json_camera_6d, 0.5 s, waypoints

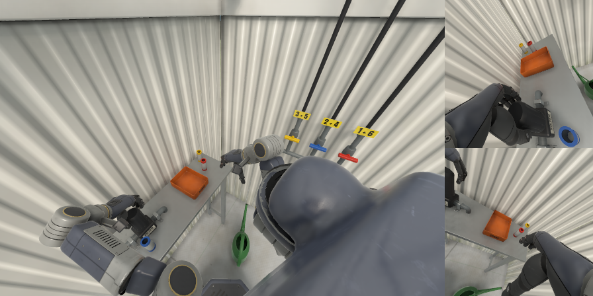R 41 103 618, 0 74 67, -70 -48 53, 96, tips 15 -12 123, 21 106 124, 4 106 125, -13 107 122, -28 104 102. L -340 260 571, -1 74 68, -14 67 -73, 62, tips 15 -8 125, 21 -85 125, 4 -86 125, -12 -86 122, -28 -88 109. Base. Camera 722, 0 -74 -68
{"right": {"position": [0.041, 0.103, 0.618], "rotation": [-0.713, 0.472, -0.518, -0.701, -0.481, 0.527], "gripper": 0.096, "thumb": [0.015, -0.012, 0.123], "index": [0.021, 0.106, 0.124], "middle": [0.004, 0.106, 0.125], "ring": [-0.013, 0.107, 0.122], "little": [-0.028, 0.104, 0.102]}, "left": {"position": [-0.340, 0.260, 0.571], "rotation": [0.991, 0.101, -0.092, -0.136, 0.670, -0.730], "gripper": 0.062, "thumb": [0.015, -0.008, 0.125], "index": [0.021, -0.085, 0.125], "middle": [0.004, -0.086, 0.125], "ring": [-0.012, -0.086, 0.122], "little": [-0.028, -0.088, 0.109]}, "base": [0.000, 0.000, 0.000]}

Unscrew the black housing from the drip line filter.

{"right": {"position": [0.041, 0.103, 0.618], "rotation": [-0.714, 0.472, -0.517, -0.701, -0.482, 0.526], "gripper": 0.096, "thumb": [0.015, -0.012, 0.123], "index": [0.021, 0.106, 0.124], "middle": [0.004, 0.106, 0.125], "ring": [-0.013, 0.107, 0.122], "little": [-0.028, 0.104, 0.102]}, "left": {"position": [-0.340, 0.262, 0.571], "rotation": [0.627, 0.528, -0.572, -0.779, 0.426, -0.461], "gripper": 0.062, "thumb": [0.015, -0.008, 0.125], "index": [0.021, -0.085, 0.125], "middle": [0.004, -0.086, 0.125], "ring": [-0.012, -0.086, 0.122], "little": [-0.028, -0.088, 0.109]}, "base": [0.000, 0.000, 0.000]}
